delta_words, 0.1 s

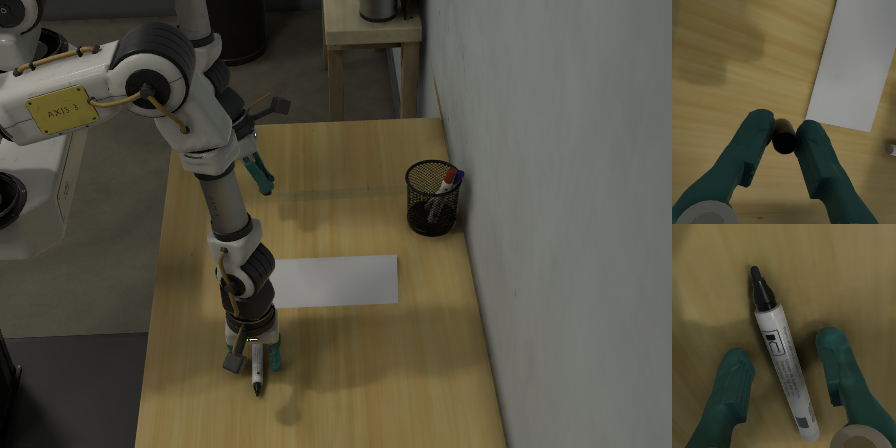R -142 1154 974, 0 100 0, -100 0 -6, 40. L -139 1062 1278, 43 88 -22, 5 -26 -96, 13. Camera 1175, -1 67 74, 100 2 0

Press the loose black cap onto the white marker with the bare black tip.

R down 6 near 1 tipaway 0 L right 0 tipaway 0 close 13
